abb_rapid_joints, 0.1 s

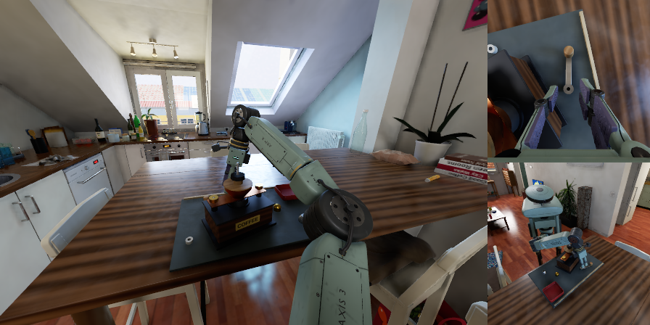R joints 22 112 -68 66 -65 108 -47, 751 195 84, -6 25 -97, 97 24 0, 38. Torso joints 600. Base. Head 13 19. Camera 247 21 353, 92 21 -32, 22 -97 0
MoveAbsJ [21.7,111.6,-67.5,65.9,-65.1,108.5,-47.0], vmax, fine, tool0;
g_MoveTo 37.8;
Set_torso [600.5];
Set_base [0.0,0.0,0.0];
Set_head [12.9,19.0];

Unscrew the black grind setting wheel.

MoveAbsJ [17.3,116.7,-67.2,55.4,-64.5,113.6,-50.1], vmax, fine, tool0;
g_MoveTo 53.8;
Set_base [-0.1,0.1,0.0];
